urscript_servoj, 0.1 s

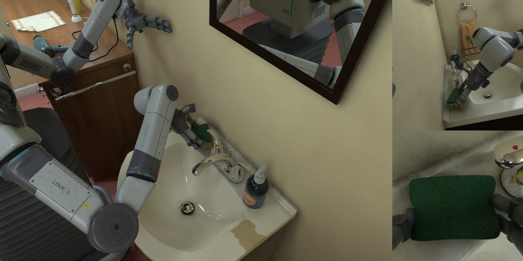R joints 35 51 -31 119 -156 90 -27, 570 -299 29, 58 -27 -77, -42 -91 0, 74, tips 0 -49 146, 12 41 147, -12 42 147. L joints 42 7 -8 107 95 -86 37, 567 -1 280, -7 -99 -7, -97 8 -21, 126, tips 0 75 145, 12 -74 147, -12 -74 147. Torso joints 239. Camera 192 -834 735, 39 57 -72, 82 -57 0
servoj([0.6059, 0.8930, -0.5456, 2.0812, -2.7292, 1.5761, -0.4726]) # right
rq_move(105) # right
set_thumb([0.000, -0.049, 0.146]) # right
set_index([0.012, 0.041, 0.147]) # right
set_middle([-0.012, 0.042, 0.147]) # right
servoj([0.7324, 0.1258, -0.1464, 1.8607, 1.6595, -1.4950, 0.6543]) # left
rq_move(0) # left
set_thumb([0.000, 0.075, 0.145]) # left
set_index([0.012, -0.074, 0.147]) # left
set_middle([-0.012, -0.074, 0.147]) # left
set_torso([0.239])

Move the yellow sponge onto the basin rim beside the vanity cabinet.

servoj([0.6200, 0.8902, -0.5026, 2.1136, -2.6318, 1.6158, -0.4655]) # right
rq_move(135) # right
set_thumb([0.000, -0.047, 0.146]) # right
set_index([0.012, 0.039, 0.147]) # right
set_middle([-0.012, 0.039, 0.147]) # right
servoj([0.7334, 0.1257, -0.1465, 1.8593, 1.6592, -1.4948, 0.6527]) # left
set_middle([-0.012, -0.079, 0.145]) # left
